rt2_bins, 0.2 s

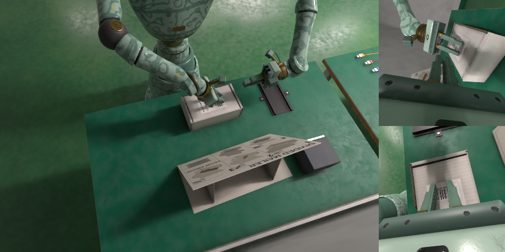R 521 78 894, -2 65 -76, 100 5 2, 22. L 521 177 962, 3 -99 -16, -2 16 -99, 6. Base. Camera 989 -214 1737, -40 14 -90, 28 96 3

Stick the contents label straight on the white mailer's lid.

0 129 112 133 128 128 128 205 128 128 128 128 128 128 236 128 128 128
